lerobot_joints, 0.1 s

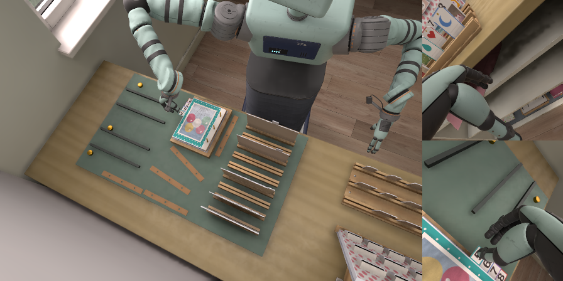R joints 103 108 -98 132 -125 99 -64, 388 -381 846, 7 37 -93, -17 -91 -37, 17, tips 13 25 105, 17 54 105, 3 54 105. L joints -35 43 22 142 58 -66 35, 287 383 720, -1 0 -100, -100 0 1, 81, tips 13 10 103, 18 -89 104, 3 -90 105. Torso joints 141. Base. Camera 839 -5 1832, -34 -19 -92, -26 96 -10
{"right_j1.pos": 102.6, "right_j2.pos": 107.7, "right_j3.pos": -98.4, "right_j4.pos": 132.1, "right_j5.pos": -124.5, "right_j6.pos": 99.4, "right_j7.pos": -64.4, "right_grip.pos": 21, "right_thumb_x.pos": 12.6, "right_thumb_y.pos": 24.8, "right_thumb_z.pos": 104.8, "right_index_x.pos": 17.2, "right_index_y.pos": 54.5, "right_index_z.pos": 105.2, "right_middle_x.pos": 3.1, "right_middle_y.pos": 53.8, "right_middle_z.pos": 105.0, "left_j1.pos": -34.6, "left_j2.pos": 43.3, "left_j3.pos": 21.8, "left_j4.pos": 142.4, "left_j5.pos": 57.7, "left_j6.pos": -66.1, "left_j7.pos": 34.9, "left_grip.pos": 100, "left_thumb_x.pos": 12.7, "left_thumb_y.pos": 10.3, "left_thumb_z.pos": 103.3, "left_index_x.pos": 17.8, "left_index_y.pos": -89.0, "left_index_z.pos": 104.3, "left_middle_x.pos": 3.4, "left_middle_y.pos": -89.5, "left_middle_z.pos": 105.2, "t1.pos": 141.3, "forward.pos": 0.0, "left.pos": 0.0, "turn_left.pos": 0.0}

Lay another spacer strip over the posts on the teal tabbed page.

{"right_j1.pos": 102.7, "right_j2.pos": 107.6, "right_j3.pos": -98.2, "right_j4.pos": 132.1, "right_j5.pos": -126.2, "right_j6.pos": 101.7, "right_j7.pos": -65.1, "right_grip.pos": 21, "right_thumb_x.pos": 12.3, "right_thumb_y.pos": 24.9, "right_thumb_z.pos": 104.8, "right_index_x.pos": 17.2, "right_index_y.pos": 54.5, "right_index_z.pos": 105.2, "right_middle_x.pos": 3.1, "right_middle_y.pos": 54.4, "right_middle_z.pos": 105.0, "left_j1.pos": -34.6, "left_j2.pos": 43.3, "left_j3.pos": 21.8, "left_j4.pos": 142.4, "left_j5.pos": 57.7, "left_j6.pos": -66.1, "left_j7.pos": 34.9, "left_grip.pos": 100, "left_thumb_x.pos": 12.7, "left_thumb_y.pos": 10.3, "left_thumb_z.pos": 103.3, "left_index_x.pos": 17.8, "left_index_y.pos": -89.0, "left_index_z.pos": 104.3, "left_middle_x.pos": 3.4, "left_middle_y.pos": -89.5, "left_middle_z.pos": 105.2, "t1.pos": 141.3, "forward.pos": 0.0, "left.pos": 0.0, "turn_left.pos": 0.0}
